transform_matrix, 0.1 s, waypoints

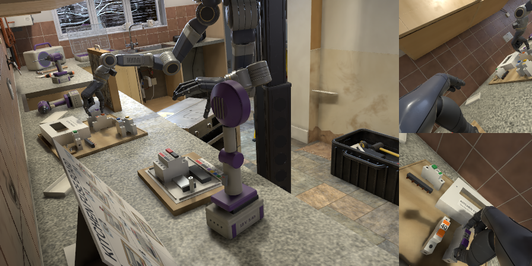R 660 -167 993, 0 0 -100, 93 37 0, 24, tips 15 19 124, 14 72 125, 7 45 63, -10 43 56, -22 42 51. L 317 310 1091, 62 -17 -77, -74 21 -64, 96, tips 15 12 123, 21 -106 124, 4 -106 125, -13 -107 122, -28 -104 102. Base. Camera 522 1318 1402, -20 -91 -37, -96 25 -10
right matrix: -0.372 0.928 0.000 0.660 0.928 0.372 0.003 -0.167 0.002 0.001 -1.000 0.993; gripper: 0.024; thumb: 0.015 0.019 0.124; index: 0.014 0.072 0.125; middle: 0.007 0.045 0.063; ring: -0.010 0.043 0.056; little: -0.022 0.042 0.051
left matrix: -0.268 -0.737 0.621 0.317 -0.964 0.206 -0.171 0.310 -0.002 -0.644 -0.765 1.091; gripper: 0.096; thumb: 0.015 0.012 0.123; index: 0.021 -0.106 0.124; middle: 0.004 -0.106 0.125; ring: -0.013 -0.107 0.122; little: -0.028 -0.104 0.102
base: 0.000 0.000 0.000

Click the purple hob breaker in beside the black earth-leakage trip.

right matrix: -0.376 0.927 0.004 0.660 0.927 0.376 0.007 -0.167 0.005 0.006 -1.000 1.033; gripper: 0.009; thumb: 0.017 0.050 0.115; index: 0.019 0.043 0.115; middle: 0.007 0.044 0.063; ring: -0.010 0.042 0.056; little: -0.021 0.042 0.051
left matrix: -0.272 -0.739 0.616 0.317 -0.962 0.206 -0.178 0.310 0.005 -0.641 -0.767 1.090
